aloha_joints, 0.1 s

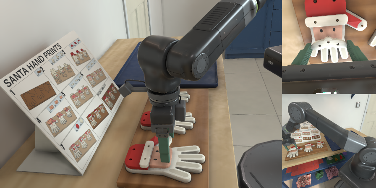R joints -31 70 40 0 70 55, 702 312 75, 0 0 -100, -40 -92 0, 81. Torso joints 455. Base. Camera 837 840 497, -14 -88 -46, -97 21 -10
[-0.544, 1.222, 0.695, -0.002, 1.222, 0.953, 0.74, 0.455, 0.000, 0.000, 0.000]

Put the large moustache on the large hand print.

[-0.544, 1.226, 0.696, -0.002, 1.219, 0.954, 0.70, 0.455, 0.000, 0.000, 0.000]
